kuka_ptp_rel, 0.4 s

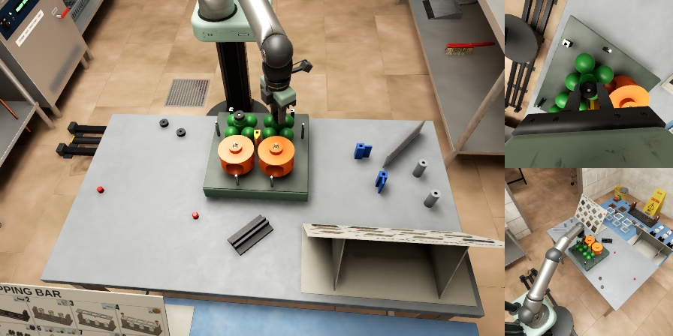R joints -22 55 5 54 -4 71 81, 663 284 161, 0 0 -100, 81 59 0, 29. Torso joints 579. Base. Camera 1370 330 912, -56 -11 -82, -10 99 -7

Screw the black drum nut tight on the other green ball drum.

PTP_REL {A1 -3.76, A2 0.13, A3 -8.79, A4 -0.17, A5 8.08, A6 0.17, A7 47.22}
GRIP(19.9)
